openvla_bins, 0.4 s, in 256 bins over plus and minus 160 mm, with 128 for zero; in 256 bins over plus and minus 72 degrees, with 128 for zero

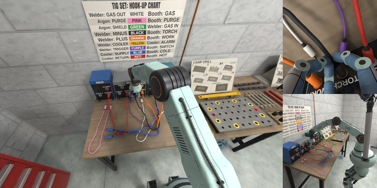R -47 12 841, -3 59 81, -63 -64 44, 3, tips 0 -6 146, 15 6 146, -7 2 141. Base. Head -8 46. Camera 685, 0 -69 -72

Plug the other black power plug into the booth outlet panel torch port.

128 128 128 128 128 128 52 128 119 129 136 133 130 119 133 131 128 128 128 128 128
